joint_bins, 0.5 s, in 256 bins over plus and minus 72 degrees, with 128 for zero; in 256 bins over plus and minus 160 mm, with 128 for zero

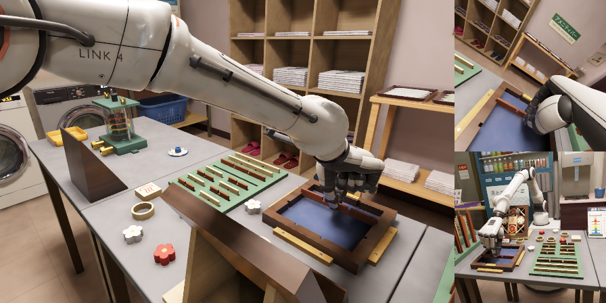R joints 13 27 89 12 22 -27, 799 -124 46, 15 -1 -99, 98 -10 15, 0, tips 22 56 176, 24 78 178, 9 64 90, -14 60 80, -31 59 73. Torso joints 303. Base. Camera 237 -324 416, 64 65 -40, 71 -71 -2

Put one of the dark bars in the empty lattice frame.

128 130 130 132 125 125 0 128 135 124 129 121 124 128 128 127 128 128 127 127 129 127 128 128 128 128
